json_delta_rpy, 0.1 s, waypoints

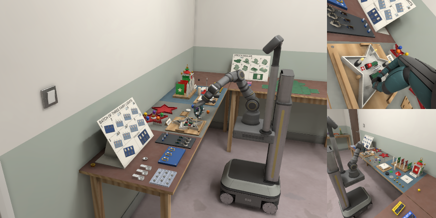R 420 368 867, 0 0 -100, 91 41 0, 4, tips 12 27 105, 13 50 105, 6 38 53. Base. Camera 21 2173 1640, 32 -87 -37, -94 -34 -1

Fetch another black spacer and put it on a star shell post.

{"arm": {"position": {"x": 0.5, "y": -0.4, "z": 0.5}, "rotation": {"roll": 0.1, "pitch": 0.0, "yaw": -0.1}, "grip": 0.00, "thumb": {"thumb_x": 3.0, "thumb_y": 14.0, "thumb_z": -5.0}, "index": {"index_x": 1.8, "index_y": -12.0, "index_z": -4.4}, "middle": {"middle_x": 0.0, "middle_y": 0.0, "middle_z": -0.1}}, "base": {"forward": 0.2, "left": 0.8, "turn_left": 0.0}}
